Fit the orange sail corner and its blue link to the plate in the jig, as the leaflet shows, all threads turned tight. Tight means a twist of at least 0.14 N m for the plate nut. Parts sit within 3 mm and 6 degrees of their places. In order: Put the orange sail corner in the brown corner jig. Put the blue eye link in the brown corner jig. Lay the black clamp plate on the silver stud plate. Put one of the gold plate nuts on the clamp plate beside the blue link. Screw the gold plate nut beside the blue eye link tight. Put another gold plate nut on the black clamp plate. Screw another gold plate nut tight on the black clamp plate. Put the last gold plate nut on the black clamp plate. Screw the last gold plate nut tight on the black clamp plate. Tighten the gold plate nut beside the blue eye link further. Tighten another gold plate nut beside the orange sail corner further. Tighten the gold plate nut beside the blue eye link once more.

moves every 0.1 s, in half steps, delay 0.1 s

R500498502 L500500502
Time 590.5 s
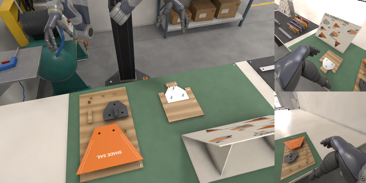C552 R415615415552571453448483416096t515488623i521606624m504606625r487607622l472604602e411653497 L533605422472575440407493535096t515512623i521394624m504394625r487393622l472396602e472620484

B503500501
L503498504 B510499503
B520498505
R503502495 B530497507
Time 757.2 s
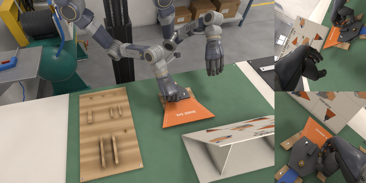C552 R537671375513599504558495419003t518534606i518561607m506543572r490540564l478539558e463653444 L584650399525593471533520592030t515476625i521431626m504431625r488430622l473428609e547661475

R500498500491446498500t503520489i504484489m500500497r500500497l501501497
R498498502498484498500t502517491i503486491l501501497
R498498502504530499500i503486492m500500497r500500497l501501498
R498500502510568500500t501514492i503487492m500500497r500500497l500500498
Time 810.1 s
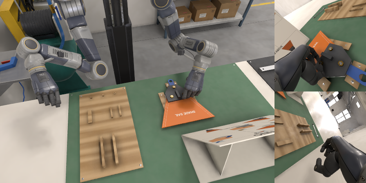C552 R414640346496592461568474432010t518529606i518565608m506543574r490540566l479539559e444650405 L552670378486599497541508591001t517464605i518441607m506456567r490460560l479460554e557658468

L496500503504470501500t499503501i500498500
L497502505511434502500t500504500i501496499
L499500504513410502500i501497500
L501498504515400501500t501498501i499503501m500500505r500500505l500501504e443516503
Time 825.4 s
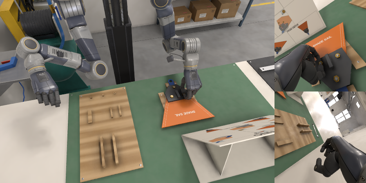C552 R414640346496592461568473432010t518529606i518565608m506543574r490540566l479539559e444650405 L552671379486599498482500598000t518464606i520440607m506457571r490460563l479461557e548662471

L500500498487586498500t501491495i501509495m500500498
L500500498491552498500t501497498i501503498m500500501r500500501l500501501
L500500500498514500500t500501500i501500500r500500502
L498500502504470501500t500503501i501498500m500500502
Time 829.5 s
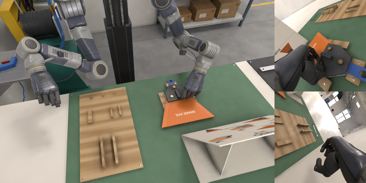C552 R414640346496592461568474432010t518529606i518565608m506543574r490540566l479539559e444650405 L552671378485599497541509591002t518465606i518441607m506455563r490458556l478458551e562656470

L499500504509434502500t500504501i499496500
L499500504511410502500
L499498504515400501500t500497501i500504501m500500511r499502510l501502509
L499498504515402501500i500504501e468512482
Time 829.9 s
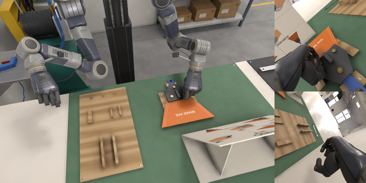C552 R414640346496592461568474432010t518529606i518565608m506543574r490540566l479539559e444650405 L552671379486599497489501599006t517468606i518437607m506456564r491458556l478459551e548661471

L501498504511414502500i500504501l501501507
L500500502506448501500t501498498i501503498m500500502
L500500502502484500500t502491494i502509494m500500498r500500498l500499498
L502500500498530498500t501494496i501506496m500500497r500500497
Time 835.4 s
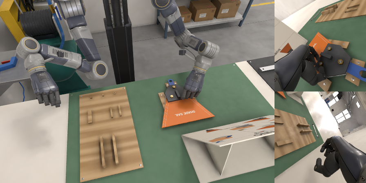C552 R414640346496592461568474432010t518529606i518565608m506543574r490540566l479539559e444650405 L552671379486599498540508591010t518471606i518435607m506457574r490459566l479461559e563655472

L499500506509436502500
L497500507511424502500
L497498505511422502500
L498498502510420500500e461516487
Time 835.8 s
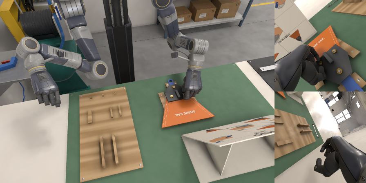C552 R414640346496592461568474432010t518529606i518565608m506543574r490540566l479539559e444650405 L552671379485599497487501599008t518470606i518436607m506457574r490459566l479461559e550661473

L500500502510426500500t500497500i500504500
L500498502506454501500t500496500
L500498502i500505500
Lt500497500i501505500
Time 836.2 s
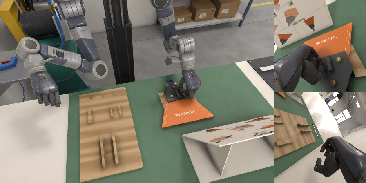C552 R414640346496592461568474432010t518529606i518565608m506543574r490540566l479539559e444650405 L552671379485599497453496588004t518467606i518439608m506457574r490459566l479461559e547662470

Li501505500
Lt500498500i500500501
Lt500499498i500504498
Lt501490494i502511493m500499498r500500498l500499498
Lt502483489i504518487m500500497r500500497l500500497
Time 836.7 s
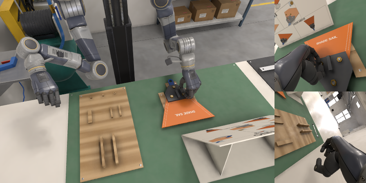C552 R414640346496592461568474432010t518529606i518565608m506543574r490540566l479539559e444650405 L552671379486599497454496589001t518465605i518441608m506457573r490459566l479461559e548662470

Lt502481489i504520486m500500497l501500497
L498500502500502500500t502480488i504521485m500500497r500500497l501500498
L498500502498520498500m500500497r500500497l501499498
L498500500494540499500i504521485m500500497l500500498
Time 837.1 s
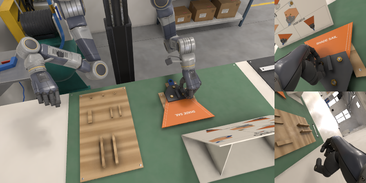C552 R414640346496592461568474432010t518529606i518565608m506543574r490540566l479539559e444650405 L552671379486599497456496590001t518465606i519441608m506457570r491460562l479461556e548662470

L498500500492550500500m500500497r500500497l500500498
L498500500494550499500e529490513
L498502500493550497500m500500497r499500497l500499498
L498502500494546499500
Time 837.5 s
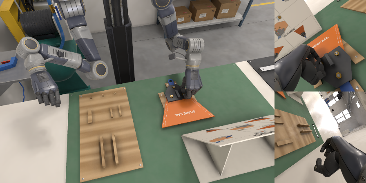C552 R414640346496592461568474432010t518529606i518565608m506543574r490540566l479539559e444650405 L552671379486599497495502600001t520464606i518441608m506457566r490460559l479460553e553660473

L498500500496530499500
Li505522484m500499498r500499498l500499499
hold
hold
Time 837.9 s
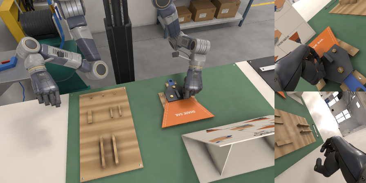C552 R414640346496592461568474432010t518529606i518565608m506543574r490540566l479539559e444650405 L552670379486599497508504600001t520465606i518441609m506456564r490459557l478459552e556658473

Lt500490495i503512493r500499500
Lt500500499i500501500m500501501r500501501
Lt500502500i499499500l500501501
Lt500503500i498497500
Lt500504502i499495500
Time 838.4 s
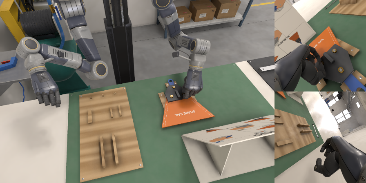C552 R414640346496592461568474432010t518529606i518565608m506543574r490540566l479539559e444650405 L552671379486599497508504600002t520466606i518441609m506457564r490460557l478459552e556659473

Lt500504500
Lt499502500i499497499m500500503r500500502l501500502
Lt498501499m500500506r500500504
Li500499499m500500506r500501504l501501505
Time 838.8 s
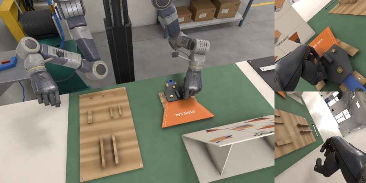C552 R414640346496592461568474432010t518529606i518565608m506543574r490540566l479539559e444650405 L552671379486599498509504600008t520469606i517436608m506457566r490460559l478460553e555659473

Lt498501500m500500506r500499504
Lm500500505r500500504l500501504
Lr500499503l500500502
Li500501500r500500502l500500502
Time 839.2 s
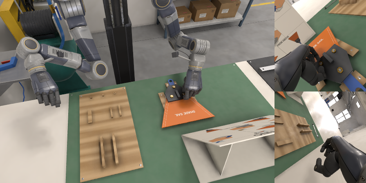C552 R414640346496592461568474432010t518529606i518565608m506543574r490540566l479539559e444650405 L552671379486599498509504600009t518470606i518435608m506457572r490460563l479461558e555659473

Lr500500502
hold
L498496502
L498490502
L498484502
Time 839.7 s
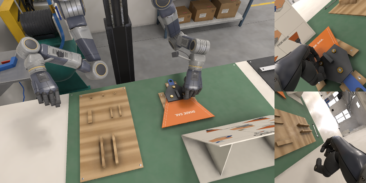C552 R414640346496592461568474432010t518529606i518565608m506543574r490540566l479539559e444650405 L552670379486599497508504600009t518470606i518436608m506457574r490460566l479461560e556658473

L498478502
L500474502
L500470502
R511500506500494500500 L501466504
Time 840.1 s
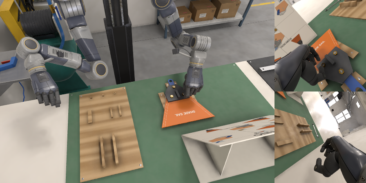C552 R414640346496592461568474432010t518529606i518565608m506543574r490540566l479539559e444650405 L552664379486599498508504600009t518470606i518436608m506457574r490460566l479461560e560656471

R531502512502486502500 L503466506498502498500e529484494
R557506522503476504500 L510470508497502496500
R581508529503466504500e488530545 L519472513495502495500
R596510535503458504500e472538554 L526476519492504491500
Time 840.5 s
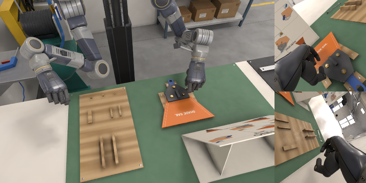C552 R423641349500592462577476441010t518529606i518565608m506543574r490540566l479539559e445652408 L554658380488599496510505599009t518470606i518436608m506457574r490460566l479461560e564654470

R603514539503454504500e479530551 L534484526489506486500
R608512541501452504500e494520544 L536488530489508484500
R609512538498452502500e505512536 L538488529489508484500
R609512538498452502500 L540490527489508484500
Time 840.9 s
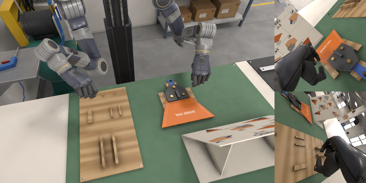C552 R450644359511593465595480476010t518529606i518565608m506543574r490540566l479539559e441659421 L563654386500599487516512598009t518470606i518436608m506457574r490460566l479461560e562655477

R609514538499452504500 L540490527491508483500
R609514538499452506500 L538490529491508483500
R609516538502454508500 L538490529491506483500e469512510
R609516536502454510500 L535490526491506485500e465516497
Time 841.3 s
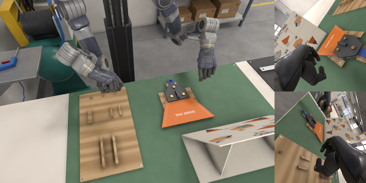C552 R472647366517594469599485507010t518529606i518565608m506543574r490540566l479539559e443660424 L571653391510598481523517596009t518470606i518436608m506457574r490460566l479461560e559656481

R609518536502454512500 L533492522491506485500e470514492
R609518536503454516500 L528494521493506487500e474512491
R611518536505454517500 L524492520496504489500e479510488
R611520536508454519500 L519494517496504491500e484508489
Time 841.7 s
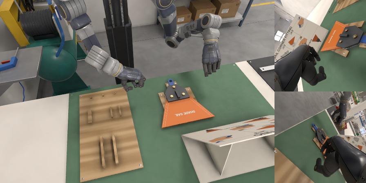C552 R500652376515597479589496545010t518529606i518565608m506543574r490540566l479539559e452655422 L580651396520594474529520594009t518470606i518436608m506457574r490460566l479461560e551660479

R609520536510454519500 L517494513497504493500e488506492
R609520536511454516500 L512496512497502493500e491504494
R609520536513454514500 L510496508497502494500e493504495
R602520533512456512500 L505496507e497502496
